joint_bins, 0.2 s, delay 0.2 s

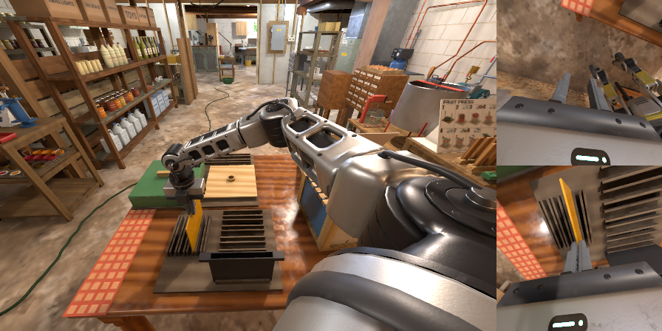R joints 88 35 -113 76 -85 67 -95, 518 -222 174, 0 0 -100, -71 -71 0, 2. L joints 96 50 -92 112 -85 91 23, 410 191 329, 0 0 -100, -63 -77 0, 34. Torso joints 468. Base. Head -46 36. Camera 101 -63 645, 57 -58 -58, -72 -70 0

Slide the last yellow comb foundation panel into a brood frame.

148 151 120 155 132 133 147 0 129 128 129 127 129 129 128 78 126 128 128 128 128 128
